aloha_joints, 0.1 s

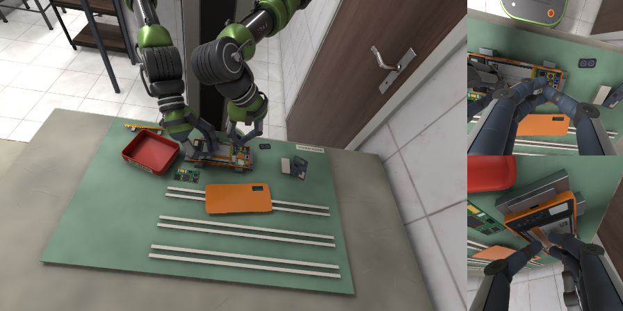R joints -26 -8 84 -2 -27 -120, 444 37 892, 8 63 -77, -96 26 11, 8, tips 0 -13 145, 12 12 147, -12 12 147. L joints -28 2 86 -36 -109 -62, 418 117 922, 0 4 -100, -9 100 4, 0, tips 0 5 144, 12 -6 147, -12 0 144. Torso joints 827. Base. Camera 797 59 1388, -57 7 -82, -6 99 13
[-0.483, 0.029, 1.496, -0.637, -1.905, -1.090, 0.00, 0.000, 0.005, 0.144, 0.012, -0.006, 0.147, -0.012, 0.000, 0.144, -0.457, -0.136, 1.459, -0.042, -0.479, -2.097, 0.06, 0.000, -0.013, 0.145, 0.012, 0.012, 0.147, -0.012, 0.012, 0.147, 0.827, 0.000, 0.000, 0.000]

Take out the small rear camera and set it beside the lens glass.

[-0.394, -0.007, 1.514, -0.658, -1.843, -1.146, 0.00, 0.000, -0.001, 0.142, 0.012, 0.002, 0.144, -0.012, 0.002, 0.144, -0.463, -0.132, 1.430, -0.063, -0.458, -2.078, 0.09, 0.000, -0.013, 0.145, 0.012, 0.019, 0.151, -0.012, 0.012, 0.146, 0.826, 0.000, 0.000, 0.000]
